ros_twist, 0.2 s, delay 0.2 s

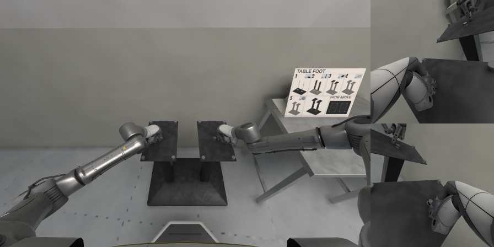R 609 -205 724, 7 5 -100, 82 57 9, 0, tips 22 48 87, 19 51 134, 7 47 80, -11 44 71. L 607 160 726, 8 -5 -100, -81 58 -9, 0, tips 22 -47 87, 19 -54 135, 6 -47 80, -11 -43 72. Base. Head 0 48. Camera 132 -4 1403, 67 0 -74, 0 -100 0

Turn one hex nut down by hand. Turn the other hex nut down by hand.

right_twist: {linear: {x: 0.114, y: 0.084, z: 0.001}, angular: {x: 0.00, y: 0.00, z: 0.00}}
right_gripper: {position: 0.000}
right_thumb: {thumb_x: 0.000, thumb_y: 0.000, thumb_z: 0.000}
right_index: {index_x: 0.000, index_y: 0.000, index_z: 0.000}
right_middle: {middle_x: 0.000, middle_y: 0.000, middle_z: 0.000}
right_ring: {ring_x: 0.000, ring_y: 0.000, ring_z: 0.000}
left_twist: {linear: {x: 0.119, y: -0.085, z: 0.000}, angular: {x: 0.00, y: 0.00, z: 0.00}}
left_gripper: {position: 0.000}
left_thumb: {thumb_x: 0.000, thumb_y: 0.000, thumb_z: 0.000}
left_index: {index_x: 0.001, index_y: -0.012, index_z: 0.004}
left_middle: {middle_x: 0.000, middle_y: 0.000, middle_z: 0.000}
left_ring: {ring_x: 0.000, ring_y: 0.000, ring_z: 0.000}
cmd_vel: {linear: {x: 0.000, y: 0.000}, angular: {z: 0.00}}
head: {pan: 0.00, tilt: 0.00}
